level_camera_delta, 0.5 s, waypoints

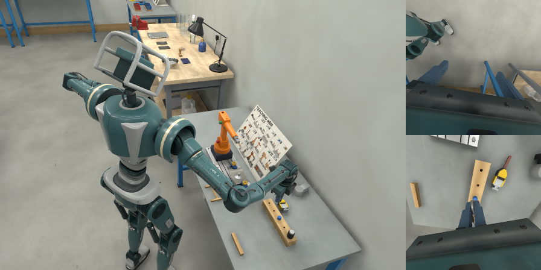R 410 1034 834, 2 100 0, 74 -1 67, 7. L -379 1026 1370, 0 100 0, -16 0 99, 110. Base. Camera 1956, 3 62 78, 100 -5 0

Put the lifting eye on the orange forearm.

R453433589500426501493 L500500500 B500500500
